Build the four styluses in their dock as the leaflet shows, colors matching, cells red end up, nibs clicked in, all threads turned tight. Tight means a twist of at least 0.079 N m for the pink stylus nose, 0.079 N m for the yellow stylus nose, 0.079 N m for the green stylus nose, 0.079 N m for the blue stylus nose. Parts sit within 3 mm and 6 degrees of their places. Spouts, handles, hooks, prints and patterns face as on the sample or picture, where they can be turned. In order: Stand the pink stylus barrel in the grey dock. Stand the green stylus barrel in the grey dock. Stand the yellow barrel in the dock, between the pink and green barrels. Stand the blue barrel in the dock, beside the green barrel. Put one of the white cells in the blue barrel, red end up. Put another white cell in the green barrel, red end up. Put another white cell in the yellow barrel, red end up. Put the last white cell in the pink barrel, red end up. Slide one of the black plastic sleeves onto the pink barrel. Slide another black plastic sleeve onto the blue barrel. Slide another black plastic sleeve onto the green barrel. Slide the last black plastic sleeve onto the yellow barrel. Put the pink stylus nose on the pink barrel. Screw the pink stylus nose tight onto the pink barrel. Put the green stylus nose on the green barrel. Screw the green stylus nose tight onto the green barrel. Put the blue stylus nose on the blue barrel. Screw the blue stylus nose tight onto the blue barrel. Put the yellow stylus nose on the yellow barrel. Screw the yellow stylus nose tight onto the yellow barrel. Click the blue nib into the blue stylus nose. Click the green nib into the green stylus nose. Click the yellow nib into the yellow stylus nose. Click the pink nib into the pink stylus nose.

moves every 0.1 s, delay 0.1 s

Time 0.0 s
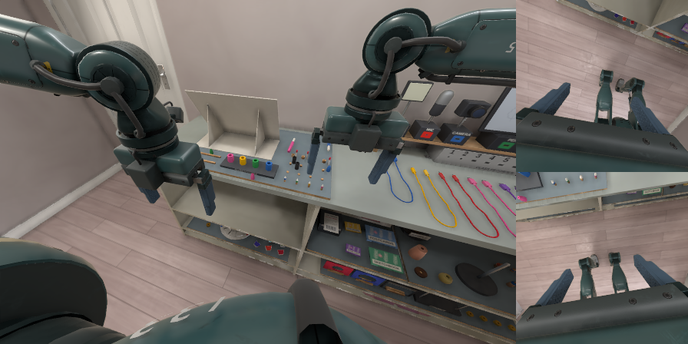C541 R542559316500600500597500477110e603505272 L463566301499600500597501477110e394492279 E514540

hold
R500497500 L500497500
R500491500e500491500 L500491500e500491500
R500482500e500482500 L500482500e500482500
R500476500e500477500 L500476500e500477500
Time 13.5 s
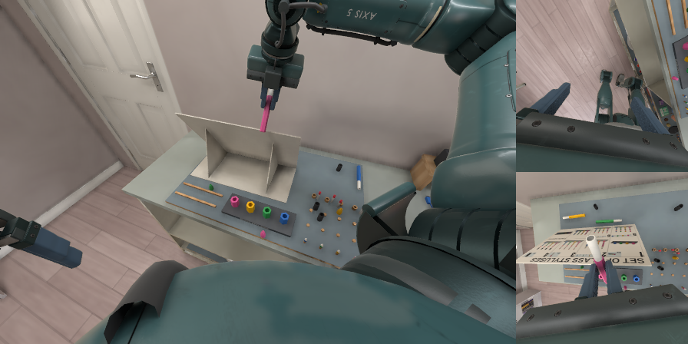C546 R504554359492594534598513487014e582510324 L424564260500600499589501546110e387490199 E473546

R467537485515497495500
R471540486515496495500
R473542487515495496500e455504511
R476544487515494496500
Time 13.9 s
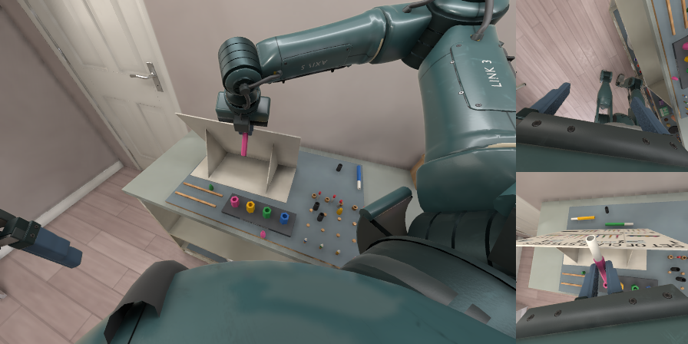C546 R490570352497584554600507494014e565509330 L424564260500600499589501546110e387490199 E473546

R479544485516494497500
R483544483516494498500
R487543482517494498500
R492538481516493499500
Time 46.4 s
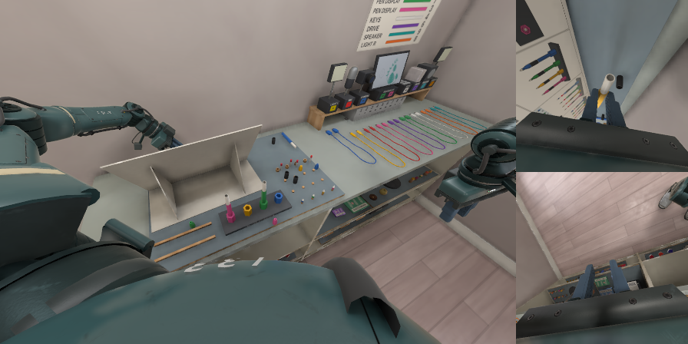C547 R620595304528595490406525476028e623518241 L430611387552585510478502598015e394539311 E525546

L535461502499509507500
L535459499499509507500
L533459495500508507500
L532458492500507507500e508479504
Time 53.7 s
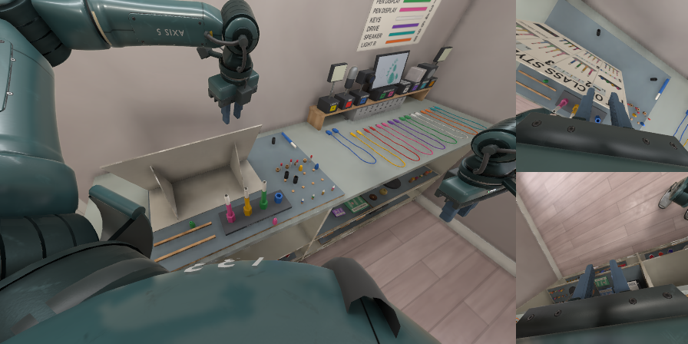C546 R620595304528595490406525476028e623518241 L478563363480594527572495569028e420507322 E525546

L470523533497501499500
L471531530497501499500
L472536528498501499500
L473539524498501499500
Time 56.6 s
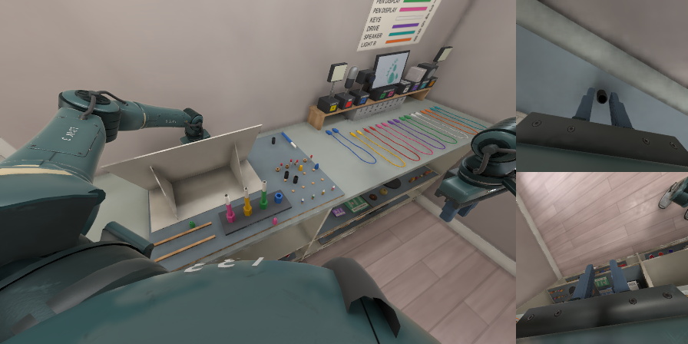C547 R620595304528595490406525476028e623518241 L431631400484597519576500565028e417543327 E525546

hold
hold
L500499500
L500493500
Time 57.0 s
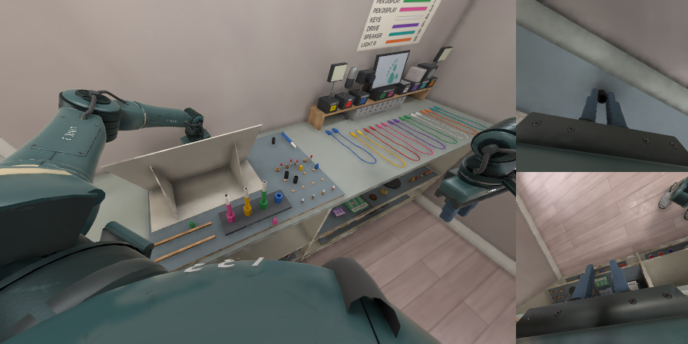C547 R620595304528595490406525476028e623518241 L431631400483597519576501565016e417543327 E525546

L502485499
L508477496
L516471492
L522465488500500499500
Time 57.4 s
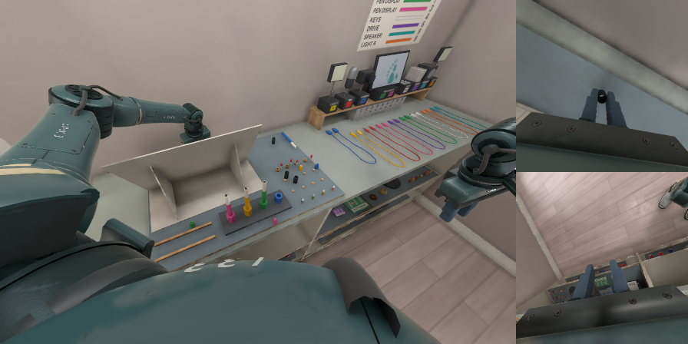C547 R620595304528595490406525476028e623518241 L433625399483597519576501565016e415539326 E525546

L525459486
L526457484499500499500
L525457482499500499500
L524458480500501498500
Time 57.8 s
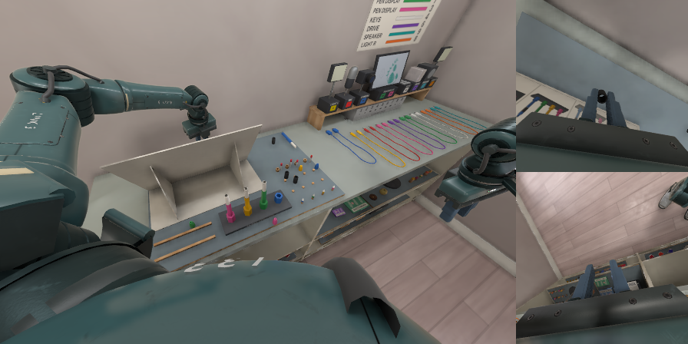C546 R620595304528595490406525476028e623518241 L444606392484597519576500564016e410530323 E525546

L523458479500501497500e492482492
L522458477
L522459475500500498500
L522460474500501497500
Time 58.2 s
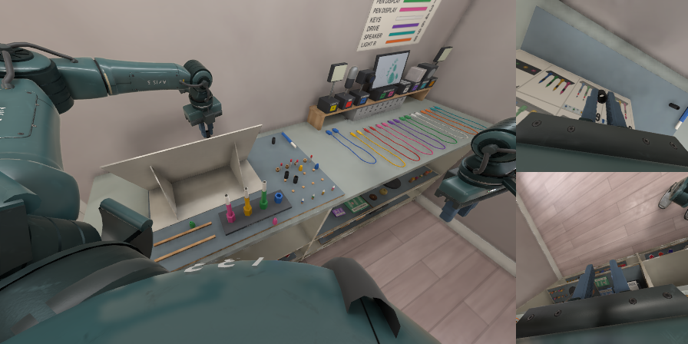C546 R620595304528595490406525476028e623518241 L454587383487597520577497564016e407523320 E525546

L522461473500501496500
L521462472500501497500
L521462470501501497500
L521462469501500497500e499485494
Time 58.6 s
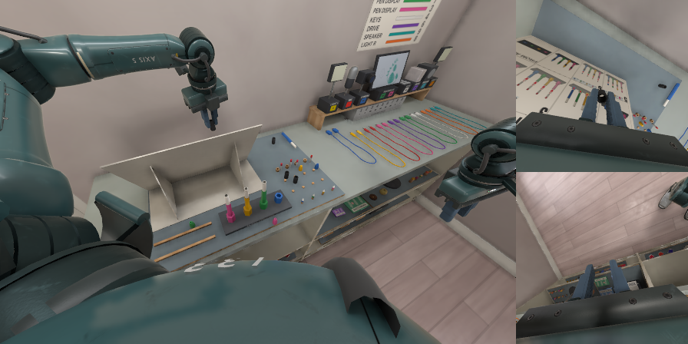C547 R620595304528595490406525476028e623518241 L464570371492597521578493562016e405518317 E525546

L521465467501500497500e501484495
L519474462e501487496
L517485456e502490497
L510497452499499503500e501492497
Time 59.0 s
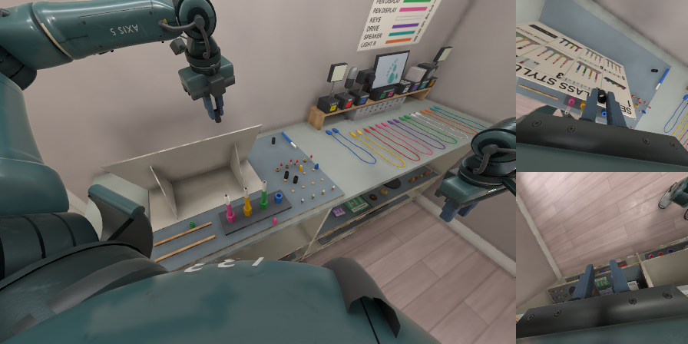C546 R620595304528595490406525476028e623518241 L472557355495597523578489562016e405513315 E525546

L502507451498498506500e501494498
L496509456497498506500
L493507464497498506500
L493504474498499505500
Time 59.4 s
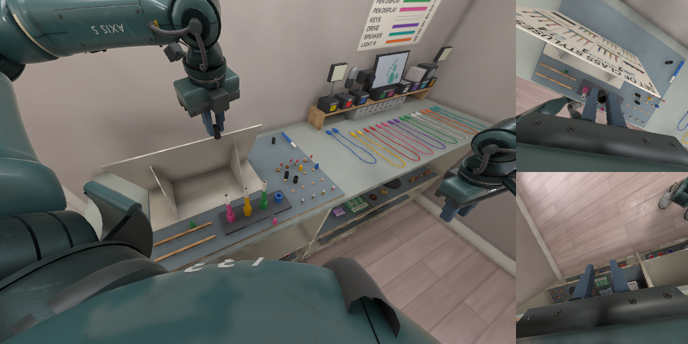C546 R620595304528595490406525476028e623518241 L473559335487597521577496564016e405511314 E525546

L494501483499499504500
L496500491
hold
hold
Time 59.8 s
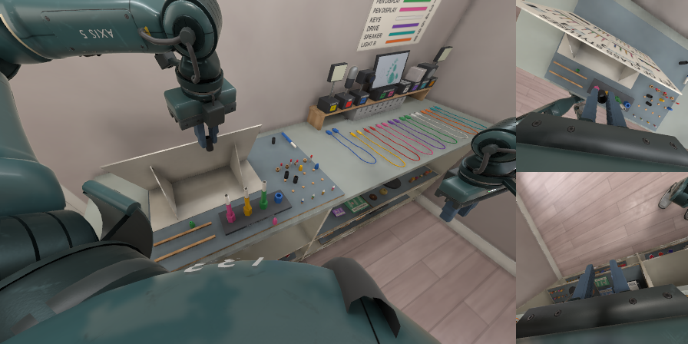C546 R620595304528595490406525476028e623518241 L470559329482596520576501565016e405510314 E525546

hold
B500499502
B501497510
B502495520
B504492531
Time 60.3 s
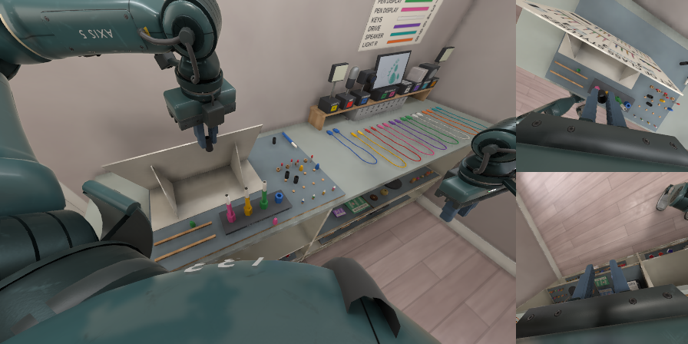C546 R620595304528595490406525476028e623518242 L470559329482596520576501565016e405510313 E525546

B505490541
B506487551
B507485559
B509483566
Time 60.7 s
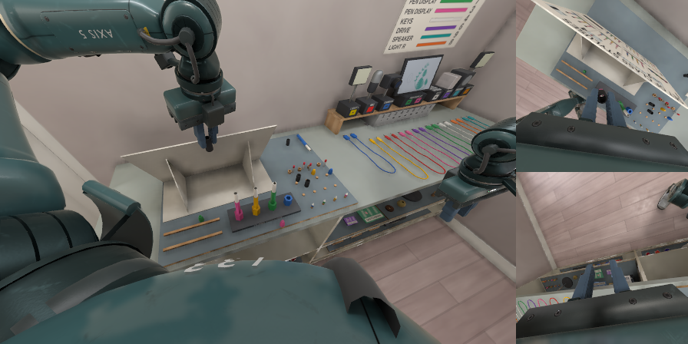C547 R620595304528595490406525476028e623518241 L470559329482596520576501565016e405510314 E525546

B509482570
B510481576
B510481579
B510481579
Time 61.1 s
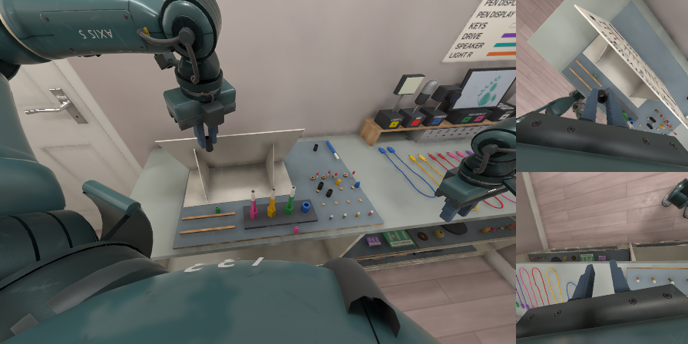C546 R620595304528595490406525476028e623518241 L470559329482596520576501565016e405510314 E525546

B510481578
B510480578
B510481574
B509483570
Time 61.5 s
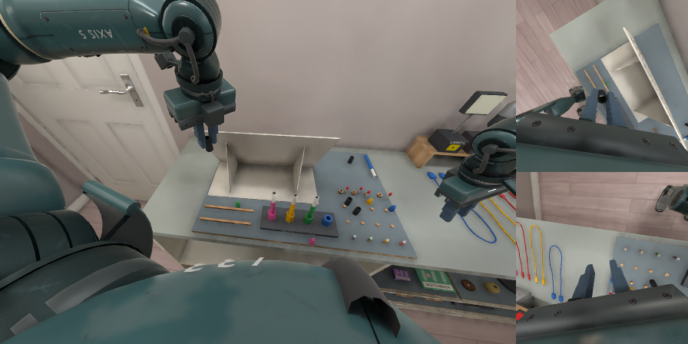C546 R620595304528595490406525476028e623518241 L470559329482596520576501565016e405510314 E525546

B508485563
B507486557
B506488548
B504490540
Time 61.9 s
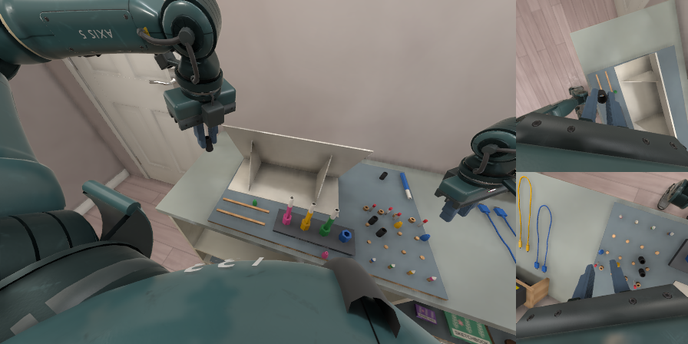C547 R620595304528595490406525476028e623518243 L470559329482596520576501565016e404510312 E525546

B503492530
B502495519
hold
hold
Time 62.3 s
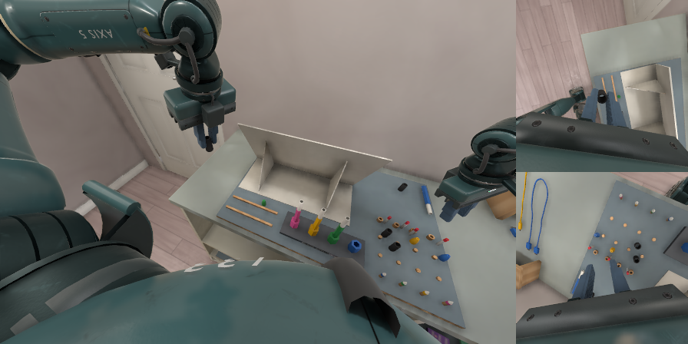C546 R620595304528595490406525476028e623518241 L470559329482596520576501565016e405510314 E525546

hold
hold
hold
E499500
E484499
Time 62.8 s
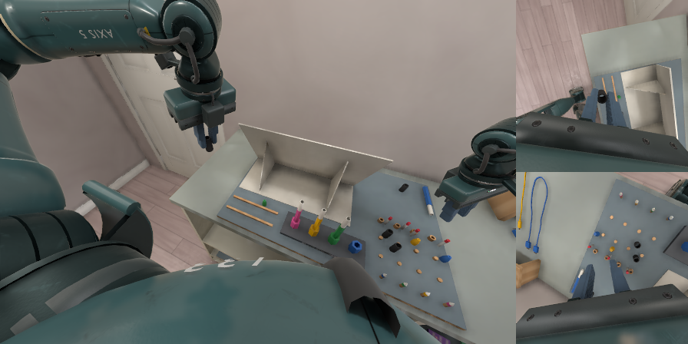C547 R620595304528595490406525476028e623518241 L470559329482596520576501565016e405510314 E525546

E455499
E423498
E404498
E405498
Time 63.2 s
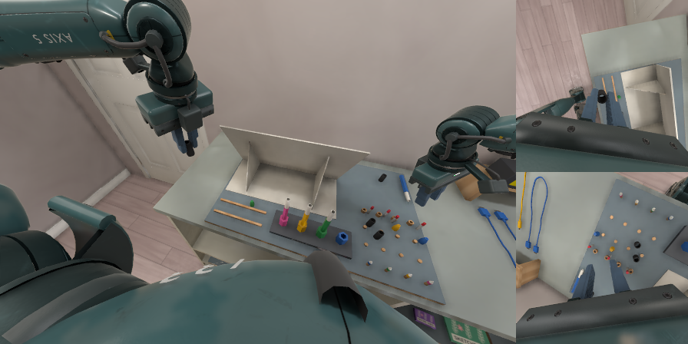C546 R602595326530595496413525457028e618518265 L451560321479596516561501579016e390510293 E513546

E428499
hold
hold
hold
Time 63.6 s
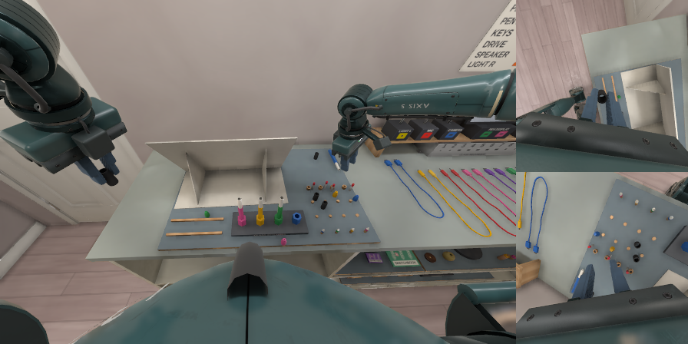C546 R569595352530595505430525434028e602518298 L426560302475596509535501594016e376510258 E496546

hold
hold
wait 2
R501498507502502502500
R503496515505505504500
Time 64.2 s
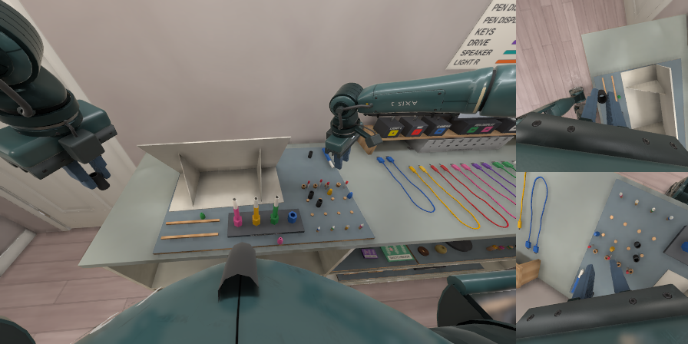C546 R568595352530595505430525433028e601518299 L425560301475596508534501594016e376510256 E496546

R506499525507508507500
R509504532509510509500
R510507535511511510500
R510509535511511509500
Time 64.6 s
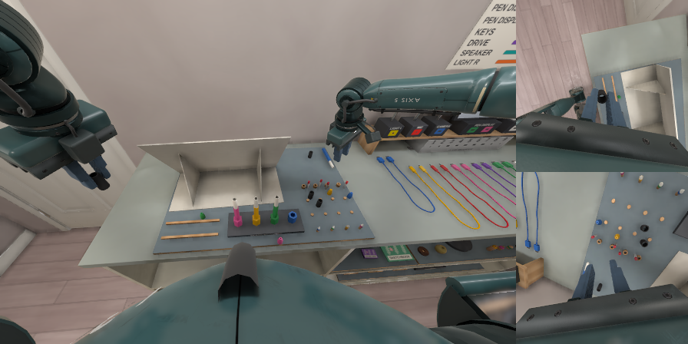C546 R570595362521597511421524443028e603521299 L425560301475596508534501594016e376510256 E496546

R511511536511512510500
R510513536511511510500
R511515535511511510500
R510517535511511509500
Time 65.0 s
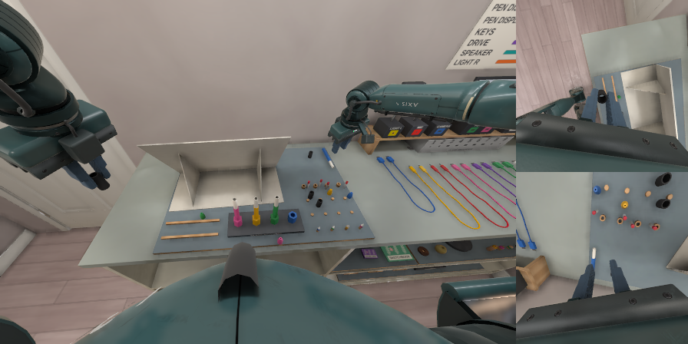C546 R575600378510597524410519461028e603527300 L425560301475596508534501594016e376510256 E496546

R510520535511511509500
R510523536511511510500
R511529536511511510500
R510534533511511509500
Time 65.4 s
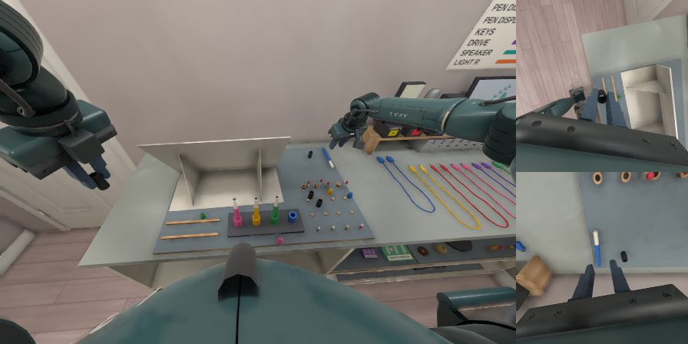C546 R579609393502593538403510480028e600536303 L425560301475596508534501594016e376510256 E496546

R506534525508508506500
R504531516505505504500
R501525508503502502500
R500518503502501501500
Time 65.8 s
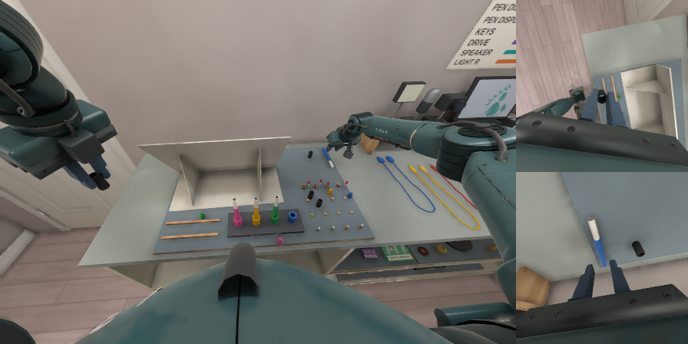C546 R583623404498588548400502492028e592549307 L425560301475596508534501594016e376510256 E496546

R500509501
R500503501
hold
hold
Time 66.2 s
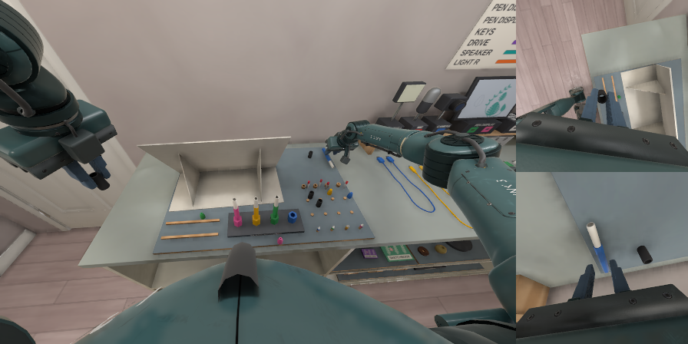C546 R583628405497587550400501493028e590553308 L425560301475596508534501594016e376510256 E496546

R500511499
R500520499
R499518500
R499510501
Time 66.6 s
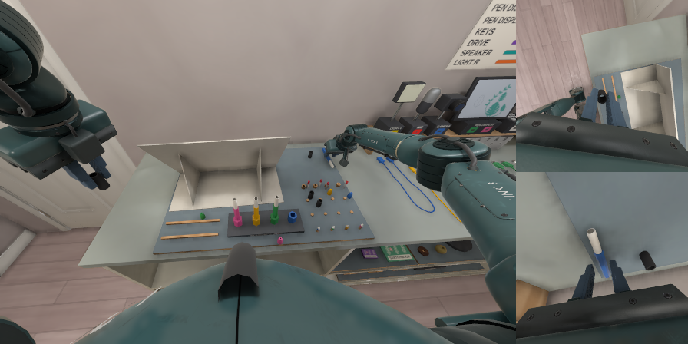C546 R583633404497587549400501493028e587557308 L425560301475596508534501594016e376510256 E496546

R500505500
R500502500
hold
R500500500500500500472
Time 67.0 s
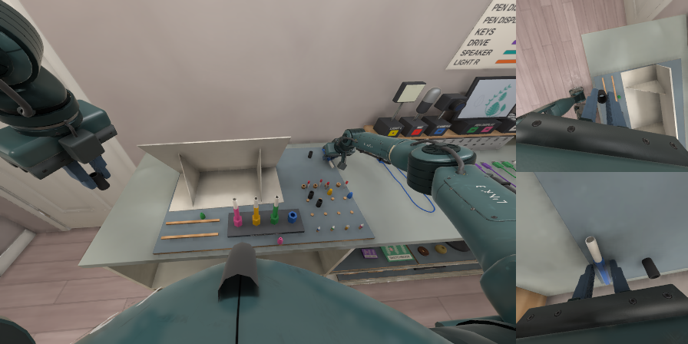C546 R583635405497587550400501493028e586558308 L425560301475596508534501594016e376510256 E496546

hold
hold
hold
hold
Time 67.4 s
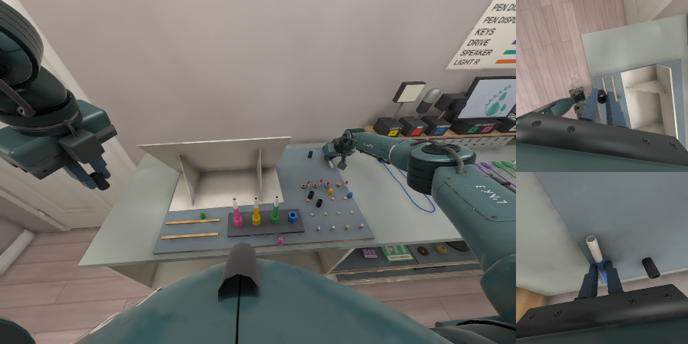C546 R583635405497587550400501493015e586558308 L425560301475596508534501594016e376510256 E496546

hold
R500498500
R500492500
R499484499
R495476494496500501500
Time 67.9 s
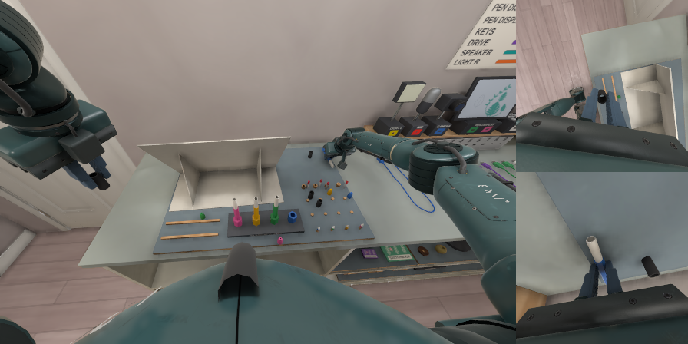C546 R583634405497587550400501493014e587557308 L425560301475596508534501594016e376510256 E496546

R491471486492502502500e514472499
R485471477487503502500e511469499
R480475469483504503500
R478479466482505504500
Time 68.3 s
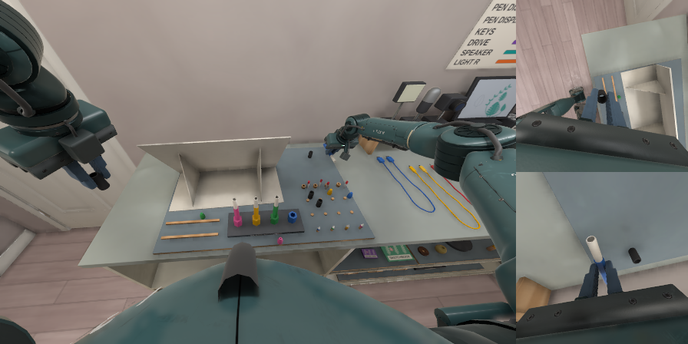C546 R578621397497593538400498497014e593543307 L425560301475596508534501594016e376510256 E496546

R478483466481505504500
R478486466481504504500
R476488466481504504500
R476489466481505504500
